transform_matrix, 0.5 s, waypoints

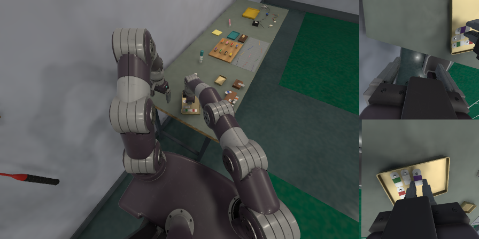R 528 222 36, 21 8 -97, 88 41 23, 19. L 418 362 118, 0 0 -100, 0 -100 0, 94. Camera 2 33 745, 45 23 -86, 45 -89 0
right matrix: -0.420 0.882 0.214 0.528 0.907 0.412 0.085 0.222 -0.014 0.230 -0.973 0.036; gripper: 0.019
left matrix: 1.000 0.000 -0.002 0.418 0.000 -1.000 -0.002 0.362 -0.002 0.002 -1.000 0.118; gripper: 0.094

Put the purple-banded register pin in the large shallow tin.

right matrix: -0.419 0.885 0.202 0.528 0.908 0.405 0.110 0.222 0.015 0.229 -0.973 0.023; gripper: 0.034
left matrix: 1.000 0.000 -0.001 0.418 0.000 -1.000 -0.001 0.362 -0.001 0.001 -1.000 0.118
